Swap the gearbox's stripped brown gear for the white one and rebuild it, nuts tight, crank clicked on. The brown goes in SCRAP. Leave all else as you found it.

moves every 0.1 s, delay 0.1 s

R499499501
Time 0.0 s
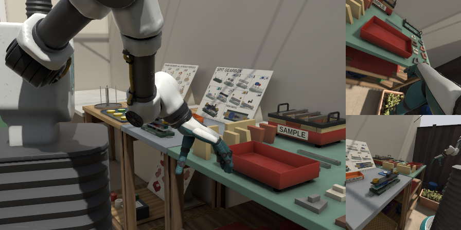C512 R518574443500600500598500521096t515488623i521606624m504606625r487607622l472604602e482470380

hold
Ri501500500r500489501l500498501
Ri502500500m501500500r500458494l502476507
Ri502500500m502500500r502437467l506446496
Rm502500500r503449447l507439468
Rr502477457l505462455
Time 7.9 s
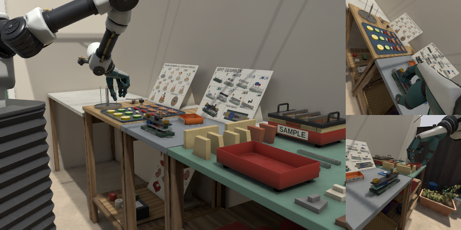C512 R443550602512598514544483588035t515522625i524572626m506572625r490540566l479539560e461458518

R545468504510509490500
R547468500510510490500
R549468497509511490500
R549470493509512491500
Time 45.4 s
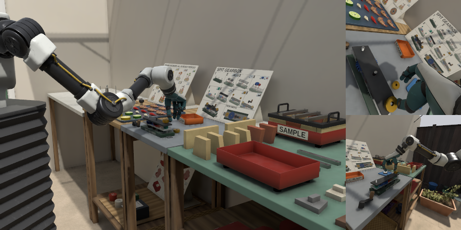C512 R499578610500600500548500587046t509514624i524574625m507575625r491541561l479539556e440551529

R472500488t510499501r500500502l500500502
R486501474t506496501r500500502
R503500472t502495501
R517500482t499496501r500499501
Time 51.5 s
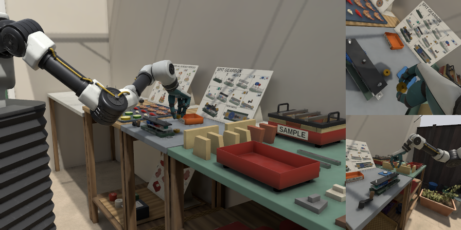C512 R506573595499600500563501578022t515529624i524565625m506565625r490543556l478541551e448546512

R528540486500514499500
R515541492500511499500
R505535497
R501525499
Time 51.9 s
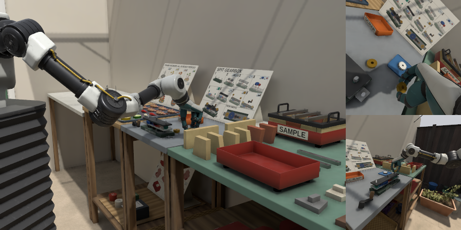C512 R517587590499600500575501566022t515529624i524565625m506565625r490543556l478541551e446548514

R499512500
hold
R498499499
hold
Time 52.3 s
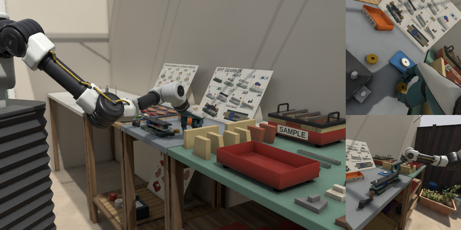C512 R517593590500600500576500566022t515529624i524565625m506565625r490543556l478541551e444550515

hold
Rt501508498i499494499m500497499
R499497500t500499500i500499500m500499500
R499496500t500498500i500502500m500502500
R499494500t500496500i500504500m500504500
R499487500t500494500i500509500m500508500r500499502l500499502
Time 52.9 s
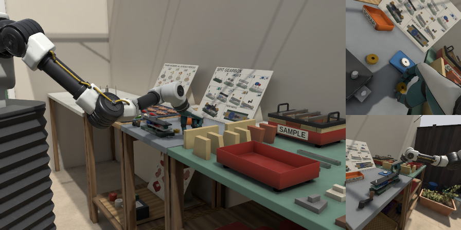C512 R517592590500600500576500566025t514526624i524566626m506566625r490543556l478541551e444550515

R497477501500501500500t500499500i500503500m500502500l500499504
R490465507500502500500t500489500i500511499m500512500r500498506
R480457515500504500500t501489500i500510499m500511500r500499504l500500502
R468459525500505500500i500509500l500500502
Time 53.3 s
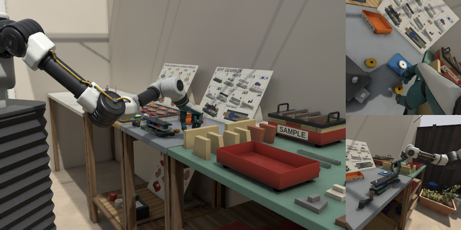C512 R516586591500600500576500565037t514521624i524573626m506573625r490542559l478540555e445549514

R459468533500506500500r500500502
R453478538500506500500l500500502
R451485540500506500500t500499500r500500502
R451491540499506500500r500500502l500500502
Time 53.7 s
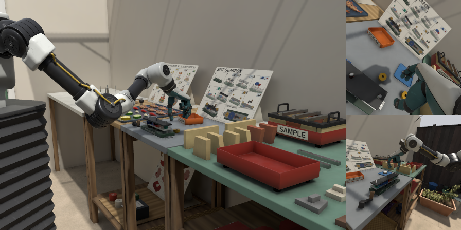C512 R505574600500600500580500560056t515512624i524582626m506582625r490541562l478540556e439553525

R452496539500506500500r500500502
R458502534500505500500r500500502l501500501
R466509526500503500500r500499502l501499501
R480521515
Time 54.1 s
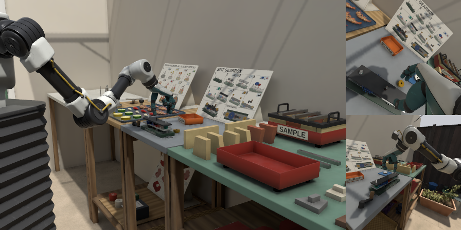C512 R485572616500600500585500553057t515511624i524582626m506583625r490541565l478540559e424558543

R491530506t500505500i500495500m500495500
R498525500
R499512499t500505500i500495500m500495500
R499501500t500504500i500494500m500495500
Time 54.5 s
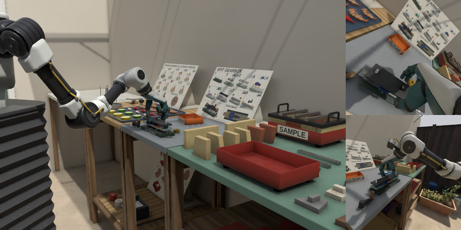C512 R480581620500600500586500552050t515514624i524579626m506579625r490540566l479539559e417561545

Rt500504500i500494500m500495500
Rt500504500i500494500m500495500
Rt500499500i500499500m500495500
Rt500504499i499497499m500499499
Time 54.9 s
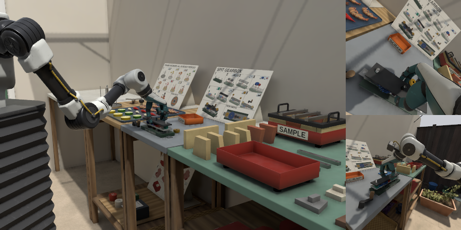C512 R480582620500600500586500552042t515517624i524574626m506574625r490540566l479539559e417561545

Rt501511498i499494498m500496498r500500498l500500498
Rt501518497i499491498m500494498r500500497
Ri499491498m500493498r500500497l501500497
Rt501517497i499490498m500492498r500500497
R499497499r500500497l501501498
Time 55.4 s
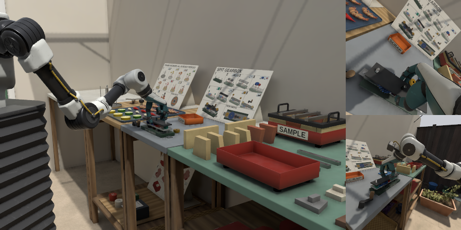C512 R480582620500600500586500552040t515519624i524573625m506573625r490540564l479539557e417561545

Rr500500497l500500498
Rr500500497l500500498
hold
Rr500501497l500501498
hold
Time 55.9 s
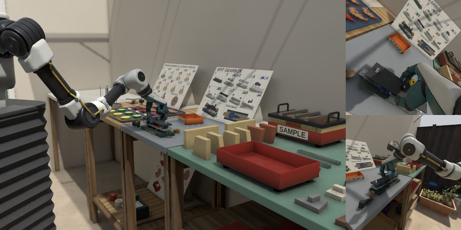C512 R480582620500600500586500552039t515519624i524573625m506573625r491540560l479540554e417561545

R498494499
R498489499r499501499l500501498
R498481500
R499475500
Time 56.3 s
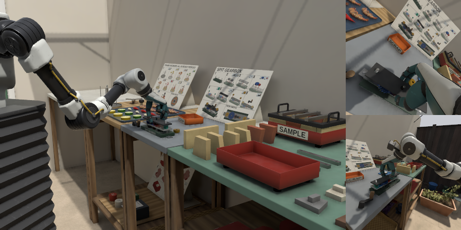C512 R480581620500600500586500552039t515519624i524573625m506573625r490541557l479541552e417561545

R505474495r500501499
R518478488
R533486479
R546494472500501500500
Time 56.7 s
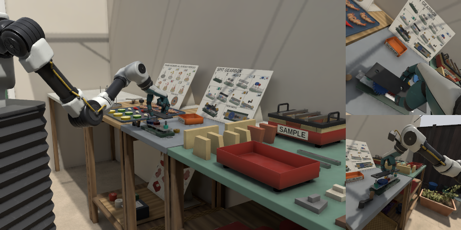C512 R483573618500600500586500552039t515519624i524573625m506573625r490542556l478541551e421559545

R551505469
R550516469
R542526474
R530534480
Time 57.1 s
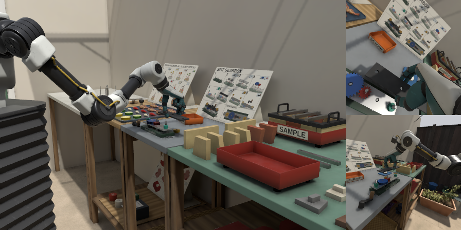C512 R501575608500600500586500551039t515519624i524573625m506573625r490542556l478541551e435554535

R517535489
R506530494
R500519499
hold
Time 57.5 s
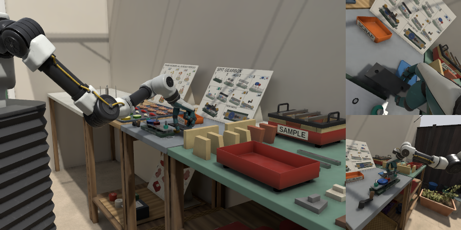C512 R510588603500600500586500551039t515519624i524573625m506573625r490542556l478541551e437554530

hold
hold
Rt501513498i500493499m500494499r500501500
Rt500504500i500498500m500498500
R499496499t500499500i500501500m500501500r500499500
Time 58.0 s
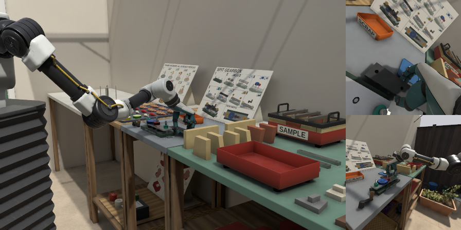C512 R510590603500600500586500551039t515519624i524573625m506573625r490542556l478541551e436554530

R499494499t500497500i499503500m500503500r500499500
R499486499t500496500i500505500m500505500
R497478501t500503500i500499500m500499500r500499510l501498509
R488466510t500509499i500495499m500495499r500499509l501498508
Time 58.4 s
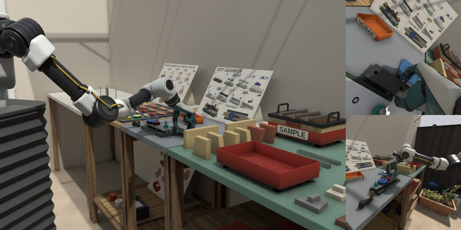C512 R510589603500600500586500551046t515516624i524576625m506576625r490541556l478541551e437554530

R476460520t501513498i499492499m500492498r500500504l500499504
R463463532t500501500i500499500m500499500r500500502l500500502
R454473539t500501500i500499500m500499500
R449482543t499498501i500500501m500500501
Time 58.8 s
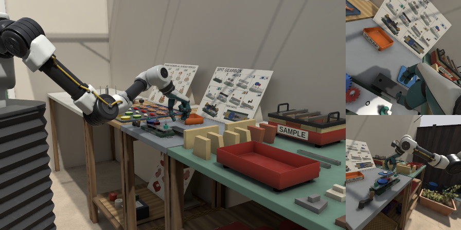C512 R503576609500600500586500551031t516525623i523570625m506571624r490541564l479539558e435554536

R448488544t500502500i500499500
R447493545t500507499i500497500m500497500r500500498l500500498
R449497543t500501500i500499500m500499500r500500501l500499500
R454502539t500498500r500500501l500500501
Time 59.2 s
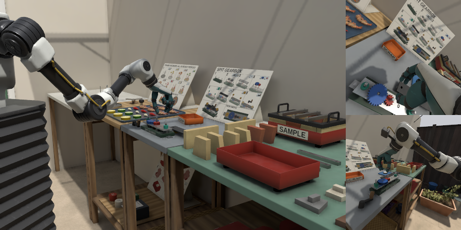C512 R484571625500600500586500551030t515525624i523570625m506570625r490540565l479539559e420555553

R463508531500499500500t500496501i500501500
R478517518
R490524507
R498525500
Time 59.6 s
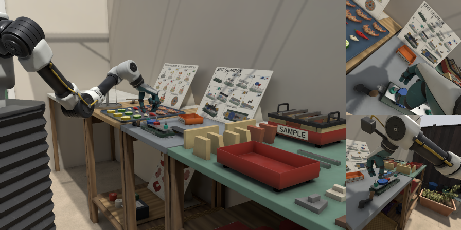C512 R470575638500600500586500552032t515523624i523570625m506570625r490540566l479539560e408554562

R499520499t500505500i500496500m500496500
R499511500
R498505500t500505500i500496500m500496500
Rt500504500i500496500m500496500
